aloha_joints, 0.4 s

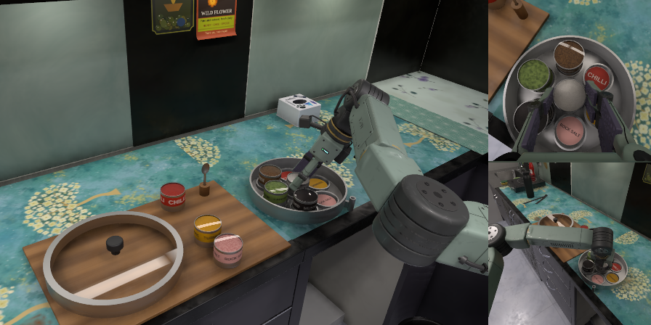R joints -54 105 84 105 100 85 -75, 806 42 890, 41 17 -90, 38 -92 0, 53. Torso joints 579. Camera 310 769 1440, 59 -63 -51, -70 -71 7
[-0.950, 1.825, 1.471, 1.839, 1.742, 1.477, -1.315, 0.44, 0.579]

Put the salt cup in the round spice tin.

[-0.950, 1.824, 1.473, 1.840, 1.743, 1.476, -1.316, 0.56, 0.579]
